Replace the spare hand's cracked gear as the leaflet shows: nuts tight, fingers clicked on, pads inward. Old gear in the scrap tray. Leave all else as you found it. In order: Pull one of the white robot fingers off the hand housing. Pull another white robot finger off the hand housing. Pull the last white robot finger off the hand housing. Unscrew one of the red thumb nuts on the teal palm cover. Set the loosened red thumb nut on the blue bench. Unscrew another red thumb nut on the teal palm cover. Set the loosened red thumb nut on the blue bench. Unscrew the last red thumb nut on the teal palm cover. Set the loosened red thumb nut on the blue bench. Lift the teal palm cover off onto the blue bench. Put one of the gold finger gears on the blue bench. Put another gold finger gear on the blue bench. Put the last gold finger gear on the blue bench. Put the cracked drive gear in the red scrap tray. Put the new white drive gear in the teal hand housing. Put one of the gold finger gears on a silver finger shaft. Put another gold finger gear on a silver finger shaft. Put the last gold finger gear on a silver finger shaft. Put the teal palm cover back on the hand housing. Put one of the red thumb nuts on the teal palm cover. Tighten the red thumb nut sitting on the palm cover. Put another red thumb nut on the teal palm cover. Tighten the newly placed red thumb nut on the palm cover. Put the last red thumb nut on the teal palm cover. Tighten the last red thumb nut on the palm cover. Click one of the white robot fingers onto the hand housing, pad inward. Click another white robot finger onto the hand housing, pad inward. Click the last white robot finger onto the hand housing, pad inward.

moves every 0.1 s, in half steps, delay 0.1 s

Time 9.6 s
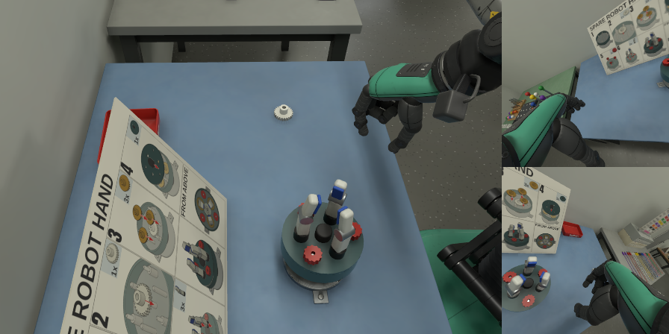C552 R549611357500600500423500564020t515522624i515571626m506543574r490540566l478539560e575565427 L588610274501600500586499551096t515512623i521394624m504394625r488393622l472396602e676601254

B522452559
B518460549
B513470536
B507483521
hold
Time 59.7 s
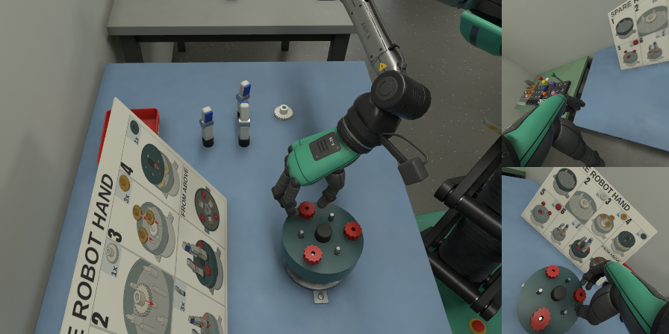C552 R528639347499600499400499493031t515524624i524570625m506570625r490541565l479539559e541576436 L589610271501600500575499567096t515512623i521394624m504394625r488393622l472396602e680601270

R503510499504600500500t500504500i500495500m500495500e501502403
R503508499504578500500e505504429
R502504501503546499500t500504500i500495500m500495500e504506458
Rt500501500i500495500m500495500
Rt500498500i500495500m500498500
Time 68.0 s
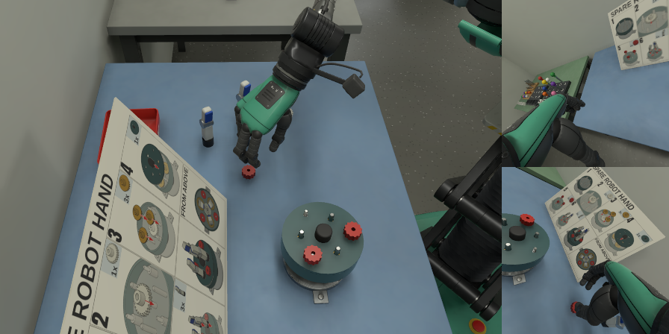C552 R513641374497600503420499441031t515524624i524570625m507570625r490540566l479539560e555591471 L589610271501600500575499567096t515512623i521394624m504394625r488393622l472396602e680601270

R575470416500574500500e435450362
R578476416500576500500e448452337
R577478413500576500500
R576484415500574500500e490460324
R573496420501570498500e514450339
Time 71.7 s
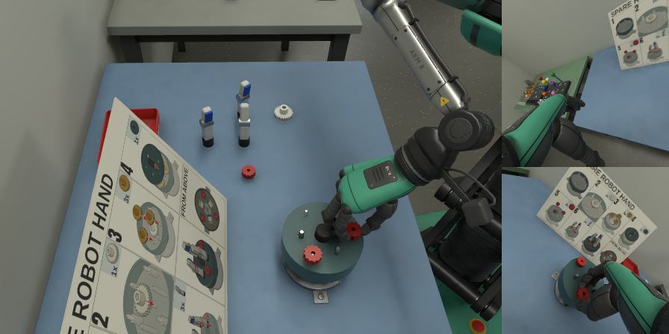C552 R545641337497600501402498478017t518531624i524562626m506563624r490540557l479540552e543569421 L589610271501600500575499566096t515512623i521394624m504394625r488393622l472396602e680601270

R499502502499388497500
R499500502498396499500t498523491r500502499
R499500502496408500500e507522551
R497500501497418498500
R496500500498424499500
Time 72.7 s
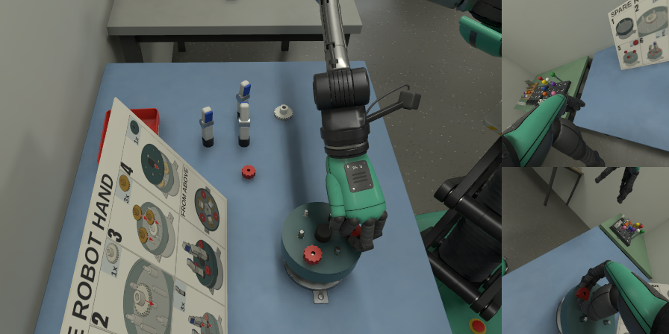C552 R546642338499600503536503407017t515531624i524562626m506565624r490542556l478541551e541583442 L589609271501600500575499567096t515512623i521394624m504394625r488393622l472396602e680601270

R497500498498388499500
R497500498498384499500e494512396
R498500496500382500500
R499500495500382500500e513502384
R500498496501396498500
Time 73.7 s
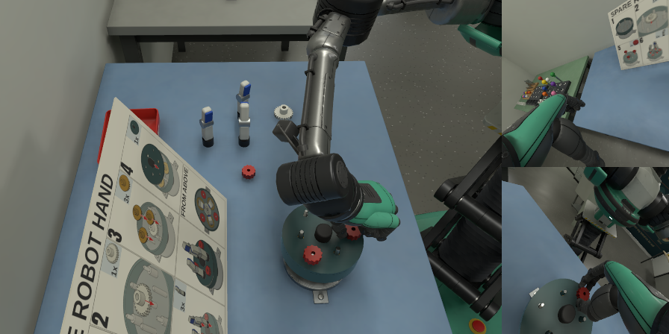C552 R545642338499600502591500541019t515530624i524563626m506566625r490542556l478542551e542588404 L589610271501600500575499567096t515512623i521394624m504394625r488393622l472396602e680601270

R500490500499580502500t500499500i500502500m500502500
R501488503500604500500t500496500i499504500m500505500e484494595
R500492504498616499500t500495500i499505499m500503500r500498503l501498502e489490612
R501494503498620499500m500501500r500498506l501499505e498490613
R501496503498618499500i500502500r500498505
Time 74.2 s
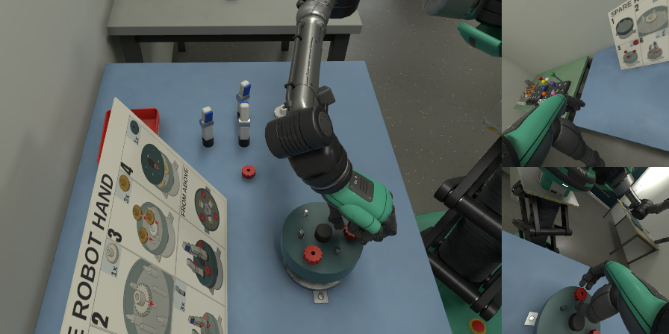C552 R546640338498600503597503477027t515527624i524568626m506570625r490542556l478541551e539586423 L589610271501600500575499567096t515512623i521394624m504394625r488393622l472396602e680601270

R501498503498614499500l500500503e514478594
R502498501497604501500i500499500r500500502l500500502
R503498499497592501500r500500502
R503500499499584502500r500500502l500500502e514470527
R502500501500580500500r500500502
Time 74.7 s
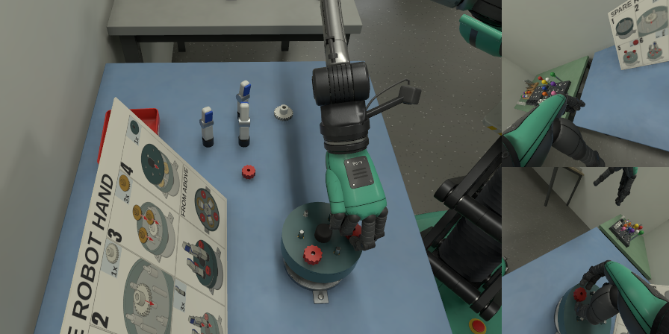C552 R545640338499600503521503402031t515524624i524570625m506570625r490540563l478540557e542581444 L589610271501600500575499567096t515512623i521394624m504394625r488393622l472396602e680601270

R502498501499580502500r500500502l500500502e502490501
R500500500501584503500r500500502l501500501
R498500499501590503500l501500501
R498498499501598503500
R501500498502606501500
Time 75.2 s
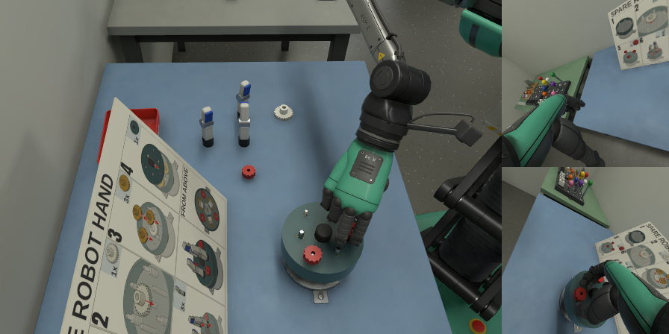C552 R545640338499600502453501412031t515524624i524570625m506570625r490540566l479539559e542576442 L589610271501600500575499567096t515512623i521394624m504394625r488393622l472396602e680601270

R499498497502614501500e498474390
R499502497501618503500e508476377
R501506498502620504500
R500510500503606502500t500504500i500495500m500496500
R500508500502584501500e516502426
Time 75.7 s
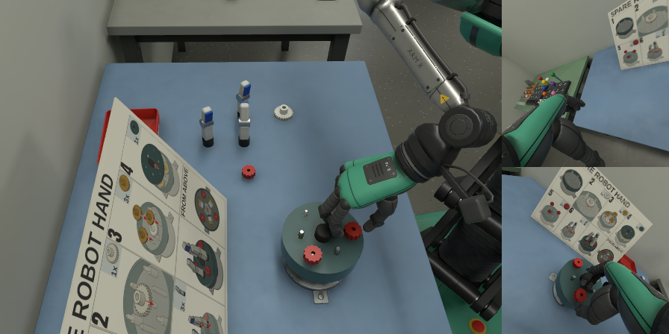C552 R545640338498600500400498506031t515524624i524570625m506570625r490540566l479539559e542572415 L589610271501600500575499567096t515512623i521394624m504394625r488393622l472396602e680601270

R502506501503554499500t500504500i500495500m500496500e515494451
R502500501502524501500t500499500i500495500m500496500
Ri500495500m500496500
Ri500495500m500496501
Ri500501500m500496501
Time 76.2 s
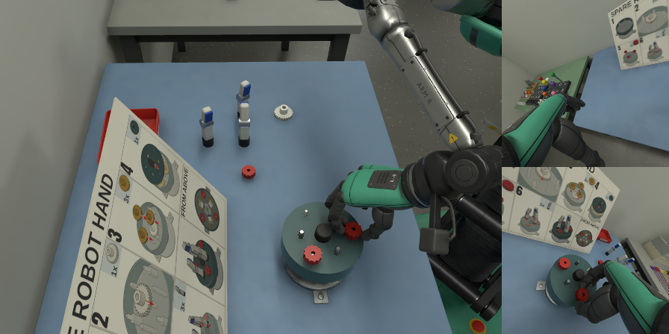C552 R545641338497600500412497547022t515526624i524563626m506563625r490540566l479539559e545572404 L589610271501600500575499567096t515512623i521394624m504394625r488393622l472396602e680601270

R503500499501482498500i500501500m500495500
R505500499501454498500t501508499i499495499m500498499
R503500499498424499500t501517496i498489497m500493496r500500497l500500498e490490557
R503500499498400499500t502525492i498485495m499489494
R502500501500386500500m499488494r500500497l501500497e485504607
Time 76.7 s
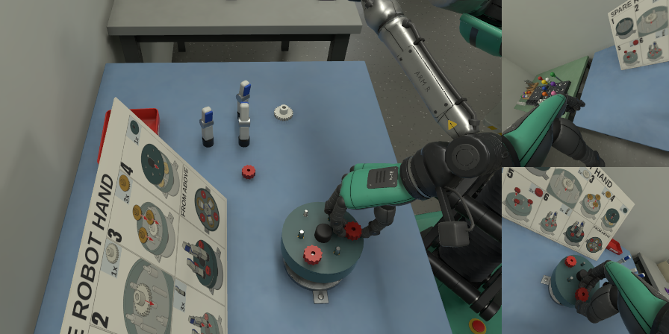C552 R545641338498600501402498517019t515528624i524562626m506561626r490540565l479539559e543571411 L589610271501600500575499566096t515512623i521394624m504394625r488393622l472396602e680601270

R502498501500380500500r500500497e492512616
R503500499498384499500i497485495m501491496r500500497l501500498
R504500500498390499500r500500497l500500498e505524598
R503500502498398499500m500490495r500500497l500500498
R503498502499408497500
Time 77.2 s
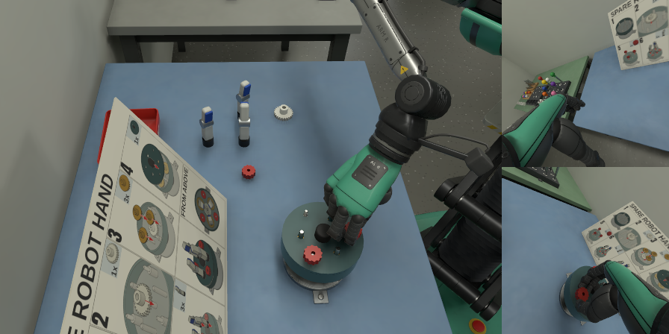C552 R545642338497600502436500423017t515529624i525561626m506561625r490540561l479540555e542574438 L589610271501600500575499567096t515512623i521394624m504394625r488393622l472396602e681601270

R501498503499418497500r500501498l500501498
R501500503498420499500
R501498503498422499500
R499498502499422497500i497485494r499501498l500501498
R499500502501416498500
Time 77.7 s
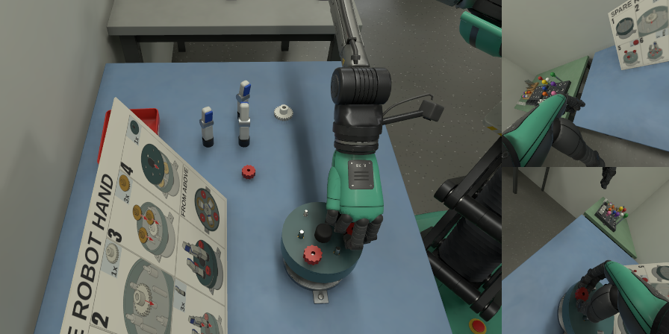C552 R546642338498600502510502401017t515530624i525561626m505561625r490541558l479541553e542580445 L589610271501600500575499567096t515512623i521394624m504394625r488393622l472396602e680601270

R498500503501404498500
R498500503501394498500i496485494r500502499e487518427
R499500502501388498500
R499498502501384498500e498508394
R497498501501380498500
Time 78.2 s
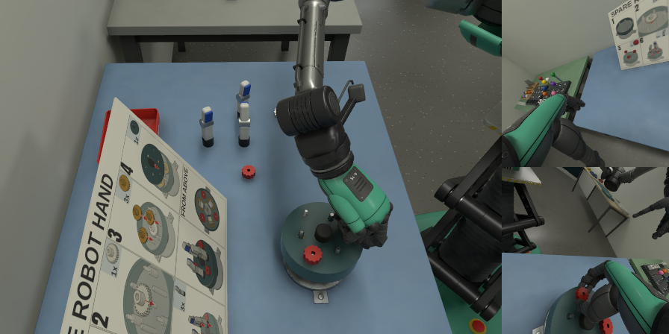C552 R546642338498600502585503448017t515530624i524562626m505561625r490543556l478541551e539585429 L589610271501600500575499567096t515512623i521394624m504394625r488393622l472396602e681601270

R497498501501384498500e514504390
R497498501503404499500
R497498501502430501500t501515495i498488496m500493497
R497498501502462501500t500504499i499497499m500498499
R497498501502494501500t500499500i500501500m500501500
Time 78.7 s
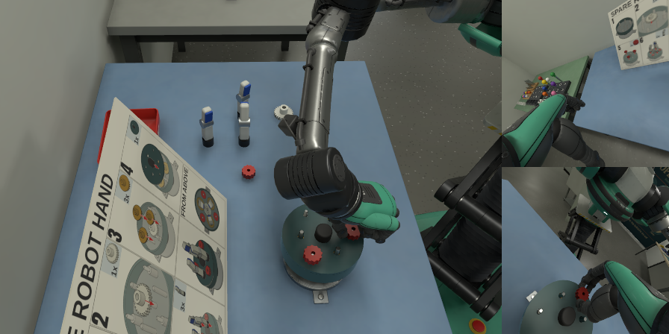C552 R546642338499600502595501532017t515530624i524562626m505561625r490543556l478541551e542587405 L589610271501600500575499567096t515512623i521394624m504394625r488393622l472396602e680601270

R497494501502528501500t500499500i500501500m500501500e495494520
R499490502500560500500t500498500i500501500m500501500
R498488503500590500500t500497500i500502500m500501500e484492579
R498488503500610500500t500495500i499506499m500505499r500499502l500499501e486492603
R501490503500618500500i499506499m501506499r500498504l500499503e492492612
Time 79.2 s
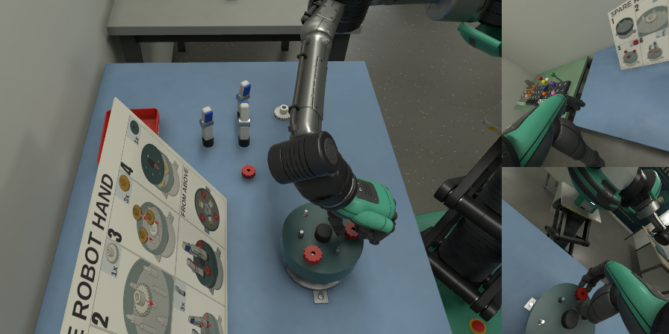C552 R546641338498600502599502513022t515528624i524565626m505565626r490543556l478541551e540586413 L589610271501600500575499566096t515512623i521394624m504394625r488393622l472396602e680601270

R501496503499620497500t500498500l501498506e501490612
R502496501498618499500i500501500m501502501r500499506
R503498502498614499500i500499500m500500501l500500503e515478585
R503496502497600498500r500500504l500500503
R502496501497588498500m500499500r500500502l500500502e515468541 Le500498500
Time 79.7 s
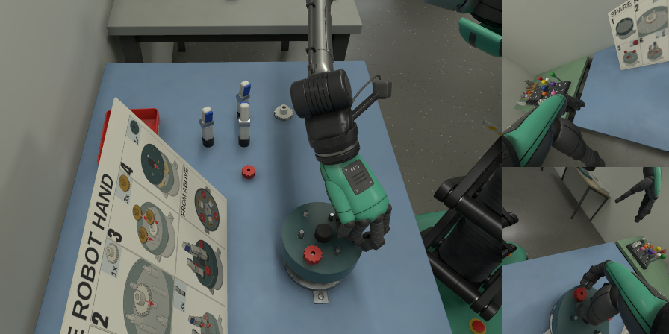C552 R545640338498600503550504413032t515524624i523571625m506571625r490541563l479539557e541582440 L589610271501600500575499567096t515512623i521394624m504394625r488393622l472396602e680601270

R503498499498582499500r500500502
R503498499500578500500l500500501e506484510
R502500501502578501500r500500501
R499500502501582503500
R500500500501590503500
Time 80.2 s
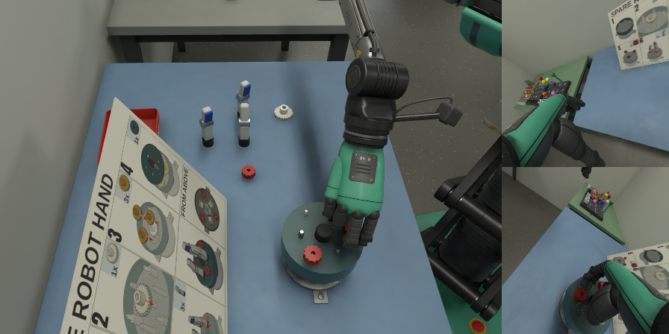C552 R545640338499600502474502403032t515524624i523570625m506570626r490541565l478539559e543576445 L589610271501600500575499567096t515512623i521394624m504394625r488393622l472396602e681601270

R499498497499598502500l501500500
R499498497502608501500
R499500497502616501500e501468389
R501504498502618501500
R500506500503618502500t500499501m500498500
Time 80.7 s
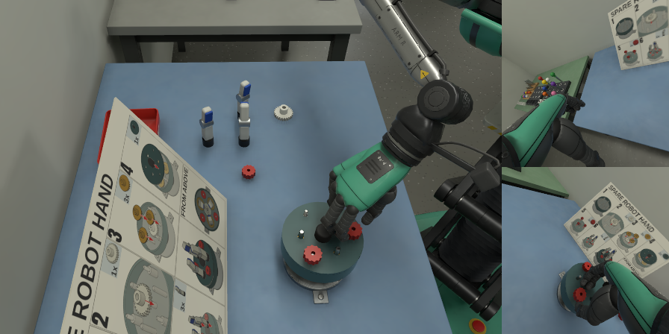C552 R545639338499600500407499464032t515524624i523570625m506570626r490541566l479539559e542570427 L589610271501600500575499567096t515512623i521394624m504394625r488393622l472396602e680601270

R500508500503604502500t500503501i501495500m500495500e514506401
R503508499503584502500t500504500m500495500e514510425
R502506501503552499500t500506500i500496500m500494500e509508457
R502504501503520499500t500506500i500495500m500494500
Rt500499500i500495500m500494500
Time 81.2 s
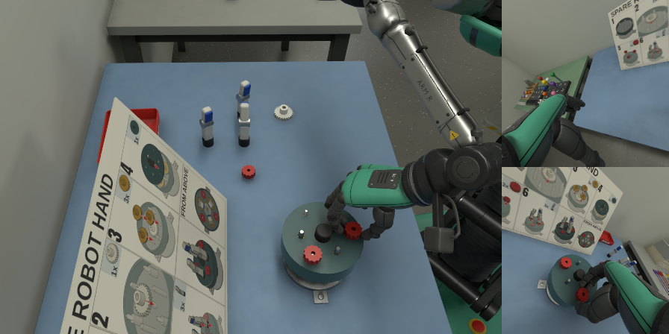C552 R545641337497600500410497543024t515526624i524566625m506565626r490541566l479539559e545572405 L589610271501600500575499567096t515512623i521394624m504394625r488393622l472396602e680601270

Rt500500499i500495500m500499499
Rt501506498i499499499m500497498
R503500499500480500500t501517496i499495498m500493497r500500498l500500499
R503498499498452499500t502526493i498491497m499488496r500500497l500500497
R502498501498422499500t502524493i498489497m499488495e488488563
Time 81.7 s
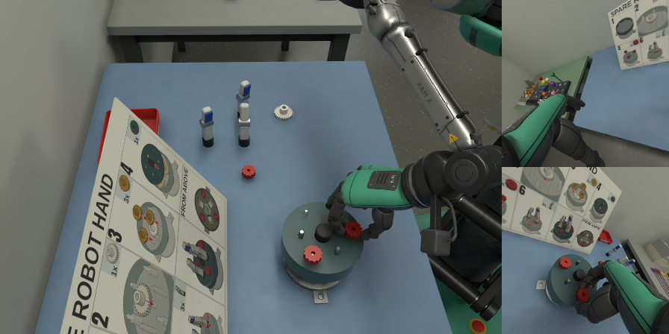C552 R545641338497600501409497541020t515528624i524563625m506562626r490541565l479539559e545571405 L589610271501600500575499567096t515512623i521394624m504394625r488393622l472396602e681601270

R500498500498398499500t502522493r500500497l501500497
R500500500500386500500t502524492i498487496m500487494r500500497e485506607
R502500501500382500500t502525491i498486495m500487494l501501498
R502500501498386499500r500500497l500500498e499524611
R502500501498392499500t500525491l500500498
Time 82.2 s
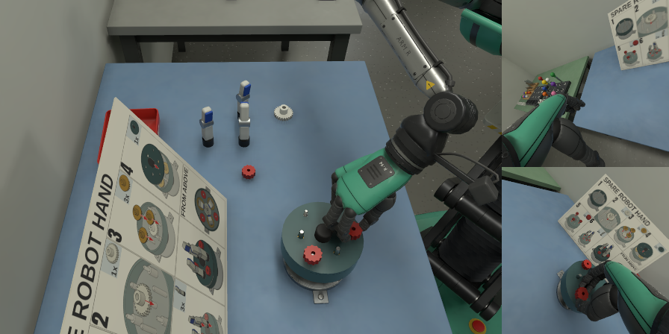C552 R545641338498600501412498453017t516530624i524563626m505561625r490540561l479540555e542572429 L589609271501600500575499566096t515512623i521394624m504394625r488393622l472396602e681600270

R502498501498400499500r500501497l500500498
R502498501498410499500e509514545
R502498501499418497500
R502498501501422498500r499501499l500501499
R499498502500422500500
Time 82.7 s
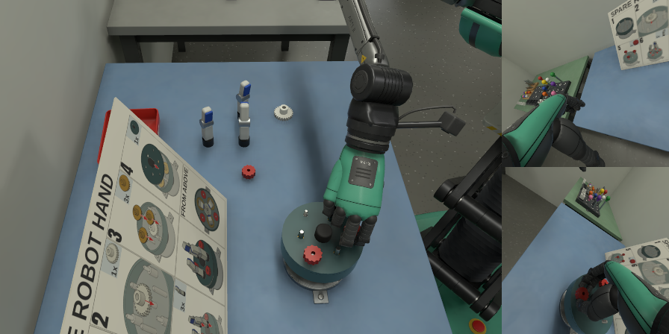C552 R545642338498600502476501403017t515530624i524563625m505561625r490541557l479540552e543577445 L589610271501600500575499567096t515512623i521394624m504394625r488393622l472396602e680601270

R501500503498422499500
R499500502501416498500r500501499l500501499
R499500502503404499500
R499500502501394498500
R499500502501386498500e490514406
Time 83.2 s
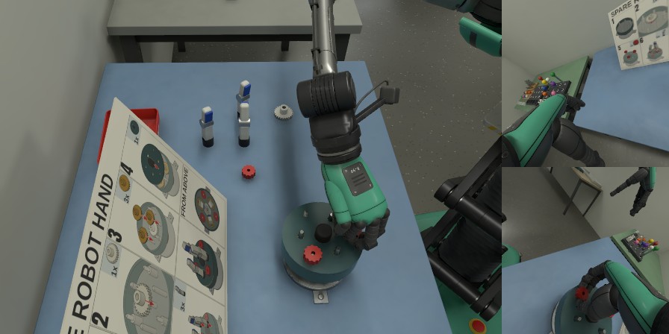C552 R546642338498600502558503419017t515531624i524564625m505562626r490542556l478542551e540583438 L589610271501600500575499567096t515512623i521394624m504394625r488393622l472396602e681601270

R499500502501382498500
R499500502503380499500e507506386
R499498502503386499500
R499498502503406499500e519498413
R499498502502432501500t501516495i498490497m500491497
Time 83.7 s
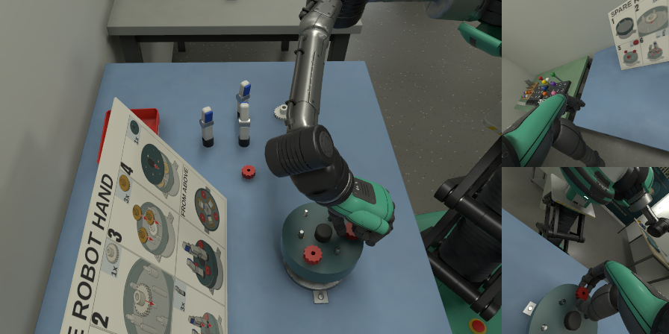C552 R546642338499600501599501512017t514531624i524564625m505562626r490543556l478542551e540587411 L589610271501600500575499567096t515512623i521394624m504394625r488393622l472396602e680601270

R499498502502466501500t500504499i500498499m500498499
R499498502502498501500t500499500i500501500m500501500
R499494502502532501500t500499500i500501500
R501492503500564500500t500498500i500502500m500501500e486494552
R501488503499592502500t501498500i500502500m500501499e483490580
